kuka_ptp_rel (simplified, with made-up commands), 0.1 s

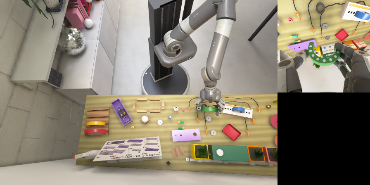R joints -79 37 -93 129 -98 -44 77, 581 1 224, 51 -4 -86, 47 85 24, 98, tips 0 -60 176, 30 43 178, 0 61 178, -30 43 178. Torso joints 681. Base. Camera 669 -402 1230, -36 3 -93, 38 92 -12

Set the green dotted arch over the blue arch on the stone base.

PTP_REL {A1 -0.71, A2 1.55, A3 1.55, A4 -2.15, A5 -0.69, A6 -1.25, A7 5.45}
GRIP(82.5)
SET_thumb({thumb_x 0.0, thumb_y 6.4, thumb_z -1.0})
SET_index({index_x 0.0, index_y -3.5, index_z -1.0})
SET_middle({middle_x 0.0, middle_y -3.6, middle_z -0.1})
SET_ring({ring_x 0.0, ring_y -3.7, ring_z -1.0})
